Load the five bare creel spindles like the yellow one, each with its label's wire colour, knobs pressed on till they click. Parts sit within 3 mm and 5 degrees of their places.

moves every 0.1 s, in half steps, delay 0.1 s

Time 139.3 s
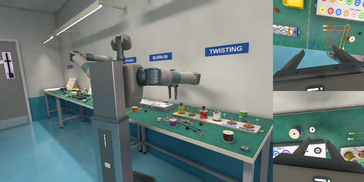C510 R586595651500600499548500412074e611536570 L427550678500600500584500446128e353472638

R436514622
R445518605
R458520582
R474518550
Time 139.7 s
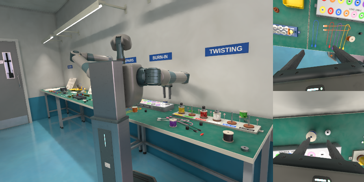C510 R576597671500600499549499413074e595535588 L427550678500600500584500446128e353472638

R489510526
hold
hold
hold
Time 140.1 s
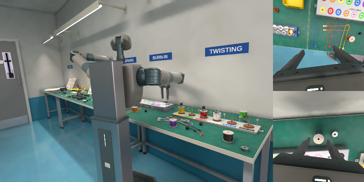C510 R573600678500600500549499413074e588535594 L427550678500600500584500446128e353472638

hold
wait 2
R503498494
hold
hold
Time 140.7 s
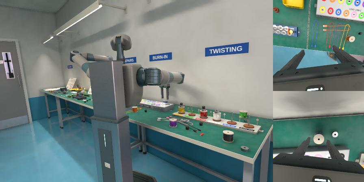C510 R573600678500600500549500413074e588535594 L427550678500600500584500446128e353472638

hold
hold
R501520496
R501542496
R501566496
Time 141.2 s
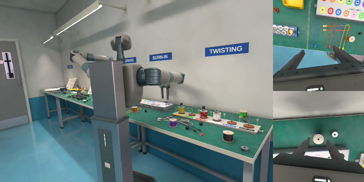C510 R573600678500600500549500413074e588535593 L427550678500600500584500446128e353472638

R501572499
R500562497
R500544497
R500522497
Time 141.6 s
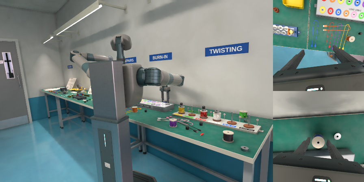C510 R573611678500600500549500413074e587541593 L427550678500600500584500446128e353472638

hold
R500502497
hold
R500500497501500501460
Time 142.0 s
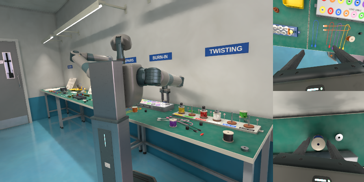C510 R573614677500600500549500413074e587543593 L427550678500600500584500446128e353472638

R500500497501500501460
R501498496500500500460
R501498496500500500490
R500498497500500500490
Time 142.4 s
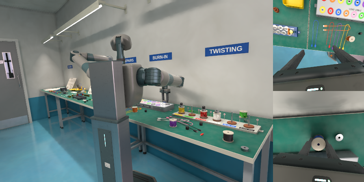C510 R573614677500600500550500413053e587543593 L427550678500600500584500446128e353472638

R500498497500500500490
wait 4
R500470497
R500440497
R503400494
R507378484
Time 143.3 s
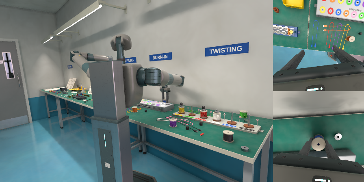C510 R573610678500600500549500413053e588541593 L427550678500600500584500446128e353472638

R519372463
R531384436
R546410408
R557436388
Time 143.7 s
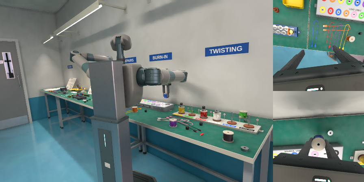C510 R576591672501600500550500413053e594531590 L427550678500600500584500446128e353472638

R565464374499502501500
R566480367
R566492364
R566496364499502501500
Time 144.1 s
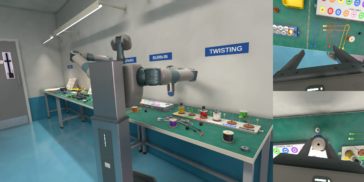C510 R586585653500600501549501413053e608529574 L427550678500600500584500446128e353472638

R567498363499504501500
R569500364
R569500364
R567498365499502501500
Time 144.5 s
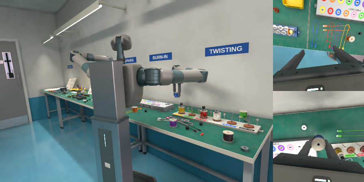C510 R597584632500600501548501412053e620530554 L427550678500600500584500446128e352472638

R567498365499504501500
R566498364
R566498364499504499500
R566498367
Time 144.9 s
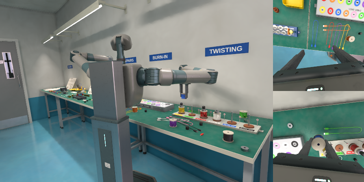C510 R607584611500600501546501411053e628531532 L427550678500600500584500446128e352472638

R566496367499504499500
R566496367
R566496367499504501500
R566498367
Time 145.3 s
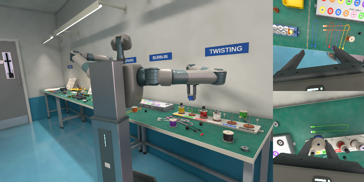C510 R618584590500600501544500410053e630530509 L427550678500600500584500446128e353472638

R566498367
R565496368500504500500
R563496367
R563496367
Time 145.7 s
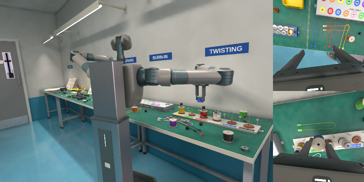C510 R629584569499600501543501410053e628528487 L427550678500600500584500446128e353472638

R566496367499502499500
R566496367499504499500
R565496368
R565496368
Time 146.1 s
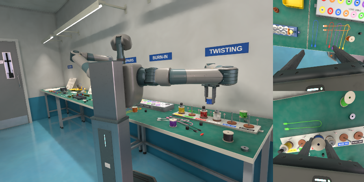C510 R640584548500600501542501409053e622525467 L428549678500600500584500446128e353472638

R565498368
R565498368499502499500
R562500371
R559502380
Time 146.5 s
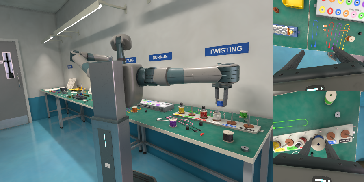C510 R650584528499600500541500409053e614521452 L428549678500600500584500446128e353472638

R547508401
R535510428
R519508457
hold
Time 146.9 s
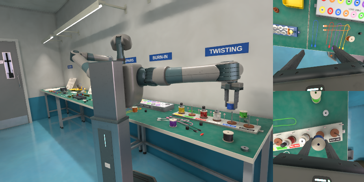C510 R658586513500600500540500409053e608518444 L428549678500600500584500446128e353472638

hold
hold
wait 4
R496496502
hold
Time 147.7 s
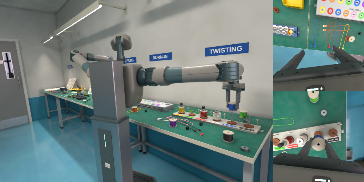C510 R659587511500600500540500408053e607517443 L428549678500600500584500446128e353472638

hold
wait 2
R497506500
R497514500
R496524499
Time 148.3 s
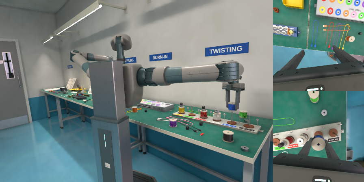C510 R658586511500600500540500408053e607517443 L428549678500600500584500446128e353472638

R496530499
R499546499
R499564499
R499580499
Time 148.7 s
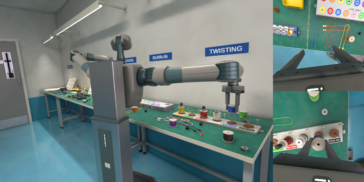C510 R658592511500600500540500409053e608517443 L428549678500600500584500446128e353472638

R497584500
R497572500
R497552500
R499528499
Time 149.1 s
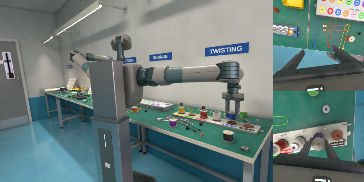C510 R658605511500600500540500408053e609518445 L428549678500600500584500446128e353472638

hold
hold
hold
R499498499500500500513
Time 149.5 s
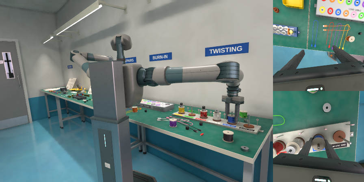C510 R658609511500600500540500408053e609518446 L428549678500600500584500446128e353472638

hold
hold
hold
R497494500
R497472500e497504494
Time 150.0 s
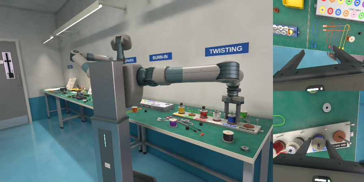C510 R658609511500600500540500409066e609518446 L428549678500600500584500446128e353472638

R501444501501502499500e496502493
R513416504501510499500e497504494
R526404508500520500500
R536416512501532501500
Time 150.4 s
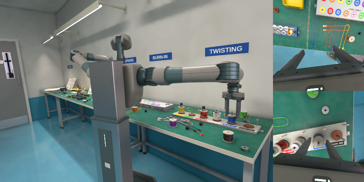C510 R659600512500600500538500407066e609519444 L428549678500600500584500446128e353471638

R540440513501540501500
R538462512500546500500
R537476510500548500488
R534484510500548500500
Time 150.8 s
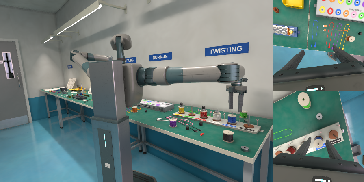C510 R666591514500600501517501401066e611519448 L428550678500600500584500446128e353471638

R534488510500550500500
R533494512500550500500
R531496511499550499500
R531498511499548499500
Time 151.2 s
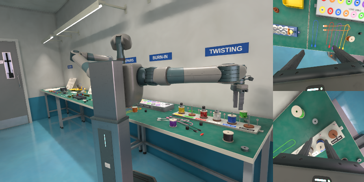C510 R671589515500600501493501400054e614521452 L428549678500600500584500446128e353471638

R530500509499548499500
R530502509500550500500
R530504509500550500500
R531504511501550499500
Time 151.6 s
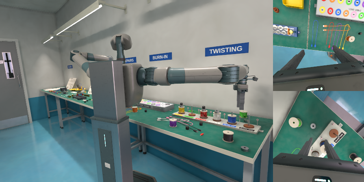C510 R677590517500600500463500407054e616522456 L428549678500600500584500446128e353471638

R533506509500550497500
R534510510500548497500
R534514510500548500500
R538522512500548500500
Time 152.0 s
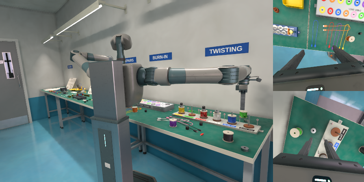C510 R682591519500600500439500421054e619523461 L428549678500600500584500446128e353471638

R541534515500548500500
R543556513499540499500
R540576513500528497500
R530578509
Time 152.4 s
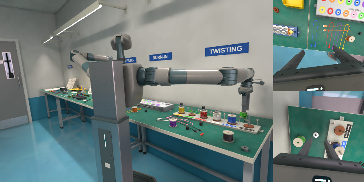C510 R689598521500600500422500438054e622526468 L428549678500600500584500446128e353471638

R517566505
R507542501
hold
R499506499500500500500
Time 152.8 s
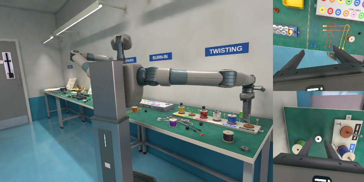C510 R692608522500600500419500441054e624529472 L428549678500600500584500446128e353471638

hold
hold
hold
R497518500
R497538500
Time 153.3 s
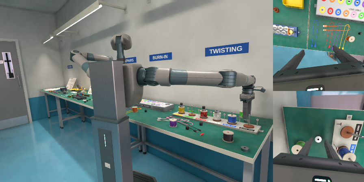C510 R692609522500600500419500441054e624530473 L428549678500600500584500446128e353471638

R497544500
R497536500
R499520499
R499508499
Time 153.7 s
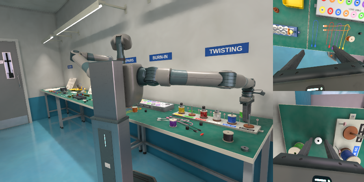C510 R692615523500600500419500441054e624532474 L428549678500600500584500446128e353471638

hold
hold
R499498499500502500460
R499498499500502500460
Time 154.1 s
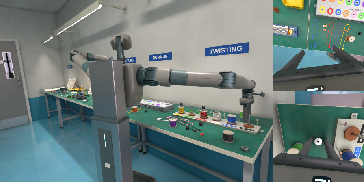C510 R692616523500600500419500441054e624532474 L428549678500600500584500446128e353471638

R499498499500500500460
R497498500500500500490
R497498500500500500490
R497498500500500500490
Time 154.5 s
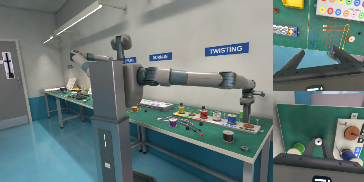C510 R692616522500600500419500442031e624532474 L428549678500600500584500446128e353471638

hold
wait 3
R499472499
R497442497
R494402497
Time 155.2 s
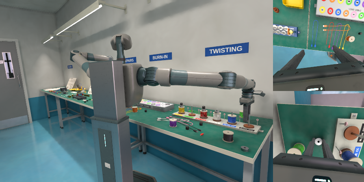C510 R692616523500600500419500442031e624532474 L428549678500600500584500446128e353471638

R487380496501496499500
R472388492500484500500
R460410487500470500500
R453438483500458500500
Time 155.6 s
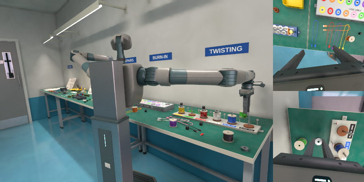C510 R690598522500600500421500438031e623527470 L428549678500600500584500446128e353471638

R452460484500454500500
R456474486501452501500
R457482487499452501500
R460486487499450501500
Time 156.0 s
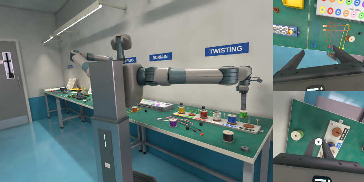C510 R683592519501600500439501421031e620524463 L428549678500600500584500446128e353471638

R460486487500450500500
R462488488500450500500
R463488487501452501500
R462490488501452501500
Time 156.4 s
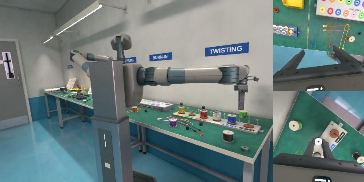C510 R677590518501600500463500407031e617522457 L428549678500600500584500446128e353471638

R463488487500452500500
R462488488500450500500
R462488488500450500500
R460488487500450500500e485496475
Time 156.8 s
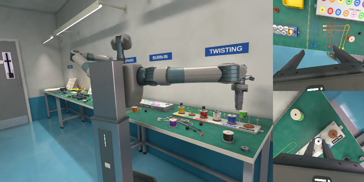C510 R671589516500600500490500401031e614520453 L428549678500600500584500446128e353471638

R457490487500452500500e485498472
R454490484500452500500
R452490484500454500500
R450498483499464501500
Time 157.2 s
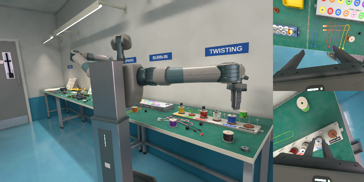C510 R665588514501600500517500401031e611519448 L428549678500600500584500446128e353471638

R453502486499476501500
R466504490
R481502493501494501500
hold
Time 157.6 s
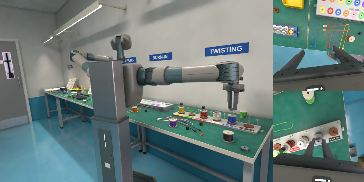C510 R659588512500600500530500405031e608518444 L428549678500600500584500446128e353471638

hold
hold
hold
R500506500
R500514500499500499500
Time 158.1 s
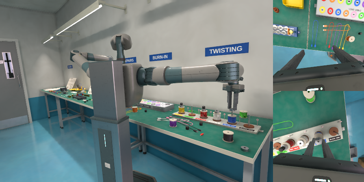C510 R658588511500600501530501405031e607518443 L428549678500600500584500446128e353471638

R500524500
R500528500
R499532499
R499536499
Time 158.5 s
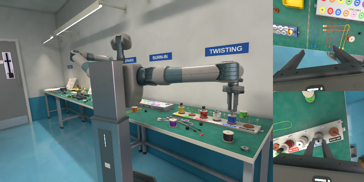C510 R659592511500600500530500405031e608518443 L428549678500600500584500446128e353471638

R499532499
R499524499
R499514499
hold
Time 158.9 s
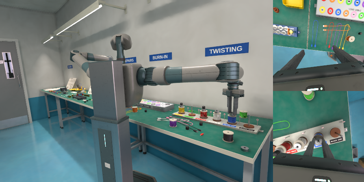C510 R659597511500600500530500405031e608518444 L428549678500600500584500446128e353471638

hold
hold
R499506499500500500515
hold
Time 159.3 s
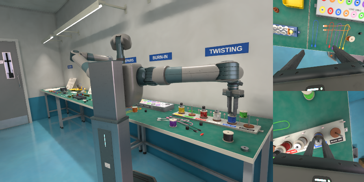C510 R659597511500600500530500405031e608518444 L427550678500600500584500446128e353471638

hold
hold
R497492500
R499470501
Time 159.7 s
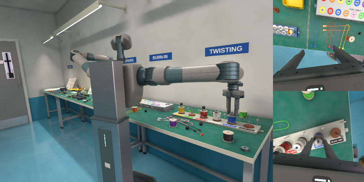C510 R659599511500600500530500405046e608518444 L428549678500600500584500446128e353471638

R506446506
R529436525501498499500
R556440545501494499528
R581466566501490496500
